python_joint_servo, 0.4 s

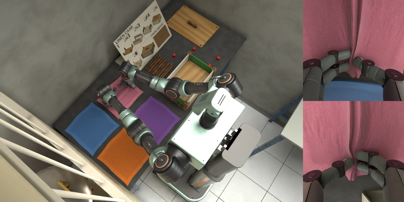R joints 45 -16 45 -11 -90 11, 627 -86 817, 2 0 -100, 100 1 2, 4, tips 0 -8 139, 12 12 142, -12 13 143. L joints 47 -15 43 -10 -89 11, 633 93 816, 2 0 -100, -100 -1 -2, 3, tips 0 8 139, 12 -13 143, -12 -12 143. Torso joints 723. Base. Camera 20 379 2368, 25 -28 -93, -78 -62 -2
right.servo_j([0.793, -0.271, 0.778, -0.193, -1.571, 0.186])
right.gripper.move(0.004)
right.move_thumb(0.000, -0.008, 0.139)
right.move_index(0.012, 0.012, 0.142)
right.move_middle(-0.012, 0.013, 0.143)
left.servo_j([0.812, -0.256, 0.746, -0.179, -1.553, 0.194])
left.gripper.move(0.003)
left.move_thumb(0.000, 0.008, 0.139)
left.move_index(0.012, -0.013, 0.143)
left.move_middle(-0.012, -0.012, 0.143)
torso.move(0.723)
base.move(0.000, 0.000, 0.000)

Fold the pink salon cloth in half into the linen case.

right.servo_j([0.797, -0.270, 0.766, -0.192, -1.566, 0.188])
right.gripper.move(0.011)
right.move_thumb(0.000, -0.014, 0.144)
right.move_index(0.012, 0.013, 0.145)
right.move_middle(-0.012, 0.014, 0.145)
left.servo_j([0.816, -0.254, 0.736, -0.177, -1.550, 0.194])
left.gripper.move(0.011)
left.move_thumb(0.000, 0.014, 0.144)
left.move_index(0.012, -0.013, 0.145)
left.move_middle(-0.012, -0.013, 0.145)
